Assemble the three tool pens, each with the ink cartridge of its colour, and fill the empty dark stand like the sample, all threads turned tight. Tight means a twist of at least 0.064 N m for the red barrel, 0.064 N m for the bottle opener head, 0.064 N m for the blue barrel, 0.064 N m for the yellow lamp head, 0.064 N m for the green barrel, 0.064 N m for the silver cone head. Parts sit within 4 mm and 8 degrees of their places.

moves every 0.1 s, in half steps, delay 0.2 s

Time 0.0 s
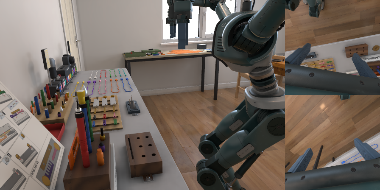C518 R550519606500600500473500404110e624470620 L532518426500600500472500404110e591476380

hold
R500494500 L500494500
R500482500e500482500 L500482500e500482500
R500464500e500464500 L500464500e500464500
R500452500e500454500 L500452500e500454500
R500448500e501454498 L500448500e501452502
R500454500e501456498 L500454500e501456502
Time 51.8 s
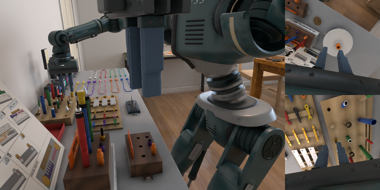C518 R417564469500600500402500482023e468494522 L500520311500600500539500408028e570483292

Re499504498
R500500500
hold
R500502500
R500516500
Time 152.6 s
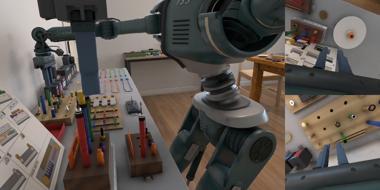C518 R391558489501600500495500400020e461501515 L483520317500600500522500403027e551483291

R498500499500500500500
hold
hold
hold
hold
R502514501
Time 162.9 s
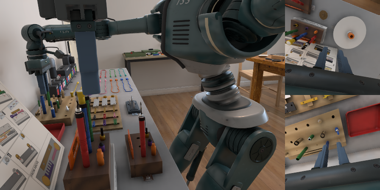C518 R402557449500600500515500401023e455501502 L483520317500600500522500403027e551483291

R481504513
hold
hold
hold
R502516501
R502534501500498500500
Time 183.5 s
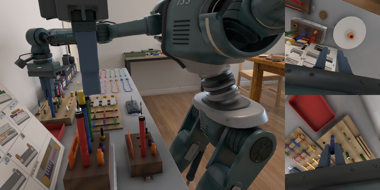C518 R409560443500600500412499547012e456506502 L483520317500600500522500403027e551483291

R500512500500618500500
R500512500502620501500
R500512500502618501500
R500510500500618500500
R500510500500618500500
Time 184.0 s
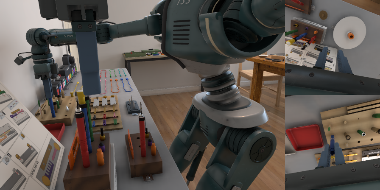C518 R409560443500600500490500599012e456506502 L483520317500600500522500403027e551483291

R500512500500618500500
R500510500502618501500
R500510500502618501500
R500510500500620500500
R500510500499618502500
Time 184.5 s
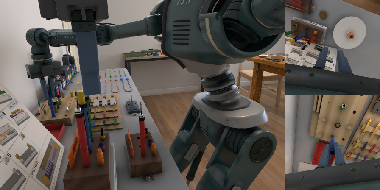C518 R409560443500600500583500556012e456507502 L483520317500600500522500403027e551483291

R500510500499610502500
R500510500500570500500
R500510500500528500500
hold
hold
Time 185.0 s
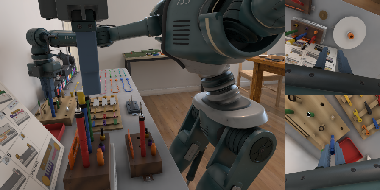C518 R409560443500600500594500465012e456509502 L483520317500600500522500403027e551483291

R500506500500500500510
R500502500500500500511
hold
R500492500
R500474500
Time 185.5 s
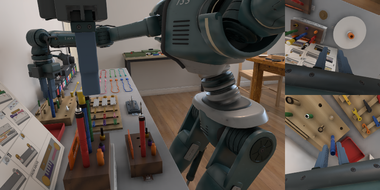C518 R409561443500600500593500464023e456509502 L483520317500600500522500403027e551483291

R500454500500498500500
R500450500500482500500
R500456500500464500503
R499464502501448498500
R498472506501438498500
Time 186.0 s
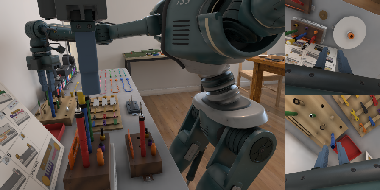C518 R409552443500600500595500469023e456506502 L483520317500600500522500403027e551483291

R498494514500428500500
R494516525500420500500
R494532534501406498500
R493538536499396498500
R495542532499392498500
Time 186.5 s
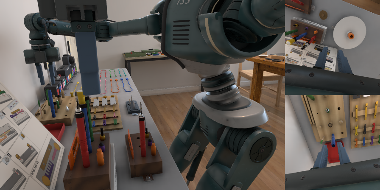C518 R409548446500600500596500529026e456503504 L483520317500600500522500403027e551483291

R495546530500392500500
R496548522500392500500
R495548515498396499500
R498540508498414499500
R499530504500438500500
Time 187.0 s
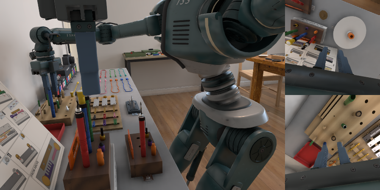C518 R407560455500600500529500596026e459507509 L483520317500600500522500403027e551483291

R500514500500466500500
hold
hold
hold
R502512501e501498502
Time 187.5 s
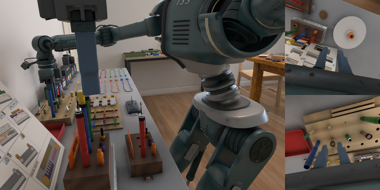C518 R407566456500600500481500598026e459509510 L483520317500600500522500403027e551483291

R501522502
R501522502
R500516500
R500510500
R500506500
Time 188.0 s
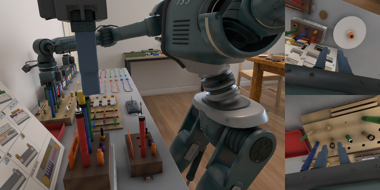C518 R407570456500600500482500598026e459510510 L483520317500600500522500403027e551483291

hold
hold
R500500500500500500474
hold
hold
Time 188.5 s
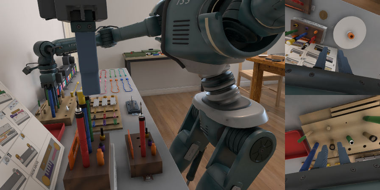C518 R407571456500600500482500598026e459511510 L483520317500600500522500403027e551483291

hold
hold
hold
R500474500
R500446500501504498500
R502418499502526488500
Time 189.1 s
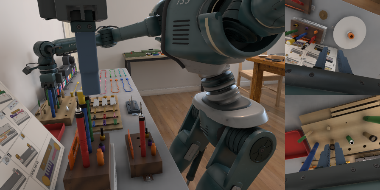C518 R407571456500600500482500598014e459511510 L483520317500600500522500403027e551483291

R506402493503552476500
R506398473498570466500
R506406454494578463500
R504428451493566467500
R502456459490550476500
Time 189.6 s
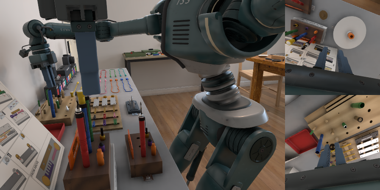C518 R408547452519598494523501597014e455501501 L483520317500600500522500403027e551483291

R500496473489544482500
R500532485488540484500
R501552496493526489500
R500552500
R500532500
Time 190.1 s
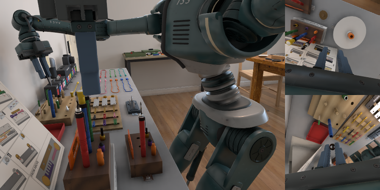C518 R409542444532592476561500579014e454502497 L483520317500600500522500403027e551483291

hold
hold
R500508500
R501514498
R501514498
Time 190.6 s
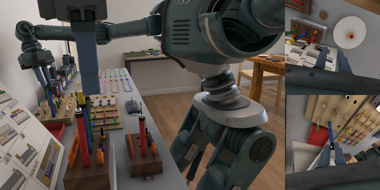C518 R409550444532591473564500577014e455506498 L483520317500600500522500403027e551483291

R502508499
R503504497
R506502495
R506502495
R505502497502500501500
